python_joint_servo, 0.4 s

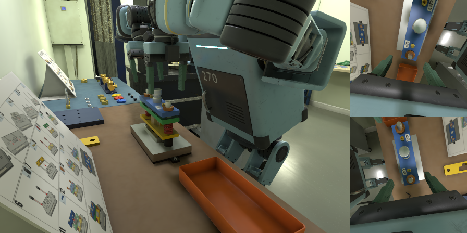R joints 123 42 -83 129 -73 76 -2, 346 -78 1094, 0 34 -94, 100 0 0, 82. L joints 120 29 -79 122 106 -99 4, 353 87 1094, 0 1 -100, -100 0 0, 82. Torso joints 453. Base. Camera 598 614 1226, -43 -83 -35, -89 45 1
right.servo_j([2.141, 0.735, -1.443, 2.250, -1.269, 1.328, -0.030])
right.gripper.move(0.082)
left.servo_j([2.102, 0.511, -1.377, 2.124, 1.843, -1.730, 0.077])
left.gripper.move(0.082)
torso.move(0.453)
base.move(0.000, 0.000, 0.000)

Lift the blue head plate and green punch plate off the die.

right.servo_j([2.089, 0.741, -1.479, 2.274, -1.348, 1.295, -0.016])
left.servo_j([2.055, 0.514, -1.410, 2.151, 1.780, -1.701, 0.087])
